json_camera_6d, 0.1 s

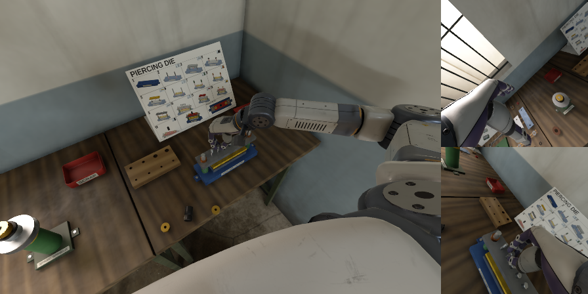R -5 -4 663, -6 61 79, -90 -38 22, 3, tips 15 38 124, 25 57 126, 6 54 125, -10 42 57, -22 41 52. L -595 82 105, 0 60 80, 41 73 -55, 96, tips 15 12 123, 21 -106 124, 4 -106 125, -13 -107 122, -28 -104 102. Base. Head -24 53. Camera 1514, 0 -60 -80
{"right": {"position": [-0.005, -0.004, 0.663], "rotation": [-0.437, 0.696, -0.569, -0.897, -0.383, 0.221], "gripper": 0.003, "thumb": [0.015, 0.038, 0.124], "index": [0.025, 0.057, 0.126], "middle": [0.006, 0.054, 0.125], "ring": [-0.010, 0.042, 0.057], "little": [-0.022, 0.041, 0.052]}, "left": {"position": [-0.595, 0.082, 0.105], "rotation": [0.913, -0.326, 0.244, 0.407, 0.732, -0.546], "gripper": 0.096, "thumb": [0.015, 0.012, 0.123], "index": [0.021, -0.106, 0.124], "middle": [0.004, -0.106, 0.125], "ring": [-0.013, -0.107, 0.122], "little": [-0.028, -0.104, 0.102]}, "base": [0.000, 0.000, 0.000], "head": [-0.420, 0.929]}

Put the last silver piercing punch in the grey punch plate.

{"right": {"position": [-0.005, 0.002, 0.671], "rotation": [-0.437, 0.697, -0.569, -0.897, -0.384, 0.219], "gripper": 0.000, "thumb": [0.017, 0.045, 0.122], "index": [0.023, 0.050, 0.124], "middle": [0.006, 0.051, 0.123], "ring": [-0.010, 0.043, 0.057], "little": [-0.021, 0.041, 0.052]}, "left": {"position": [-0.595, 0.082, 0.105], "rotation": [0.913, -0.326, 0.244, 0.407, 0.732, -0.547], "gripper": 0.096, "thumb": [0.015, 0.012, 0.123], "index": [0.021, -0.106, 0.124], "middle": [0.004, -0.106, 0.125], "ring": [-0.013, -0.107, 0.122], "little": [-0.028, -0.104, 0.102]}, "base": [0.000, 0.000, 0.000], "head": [-0.420, 0.930]}
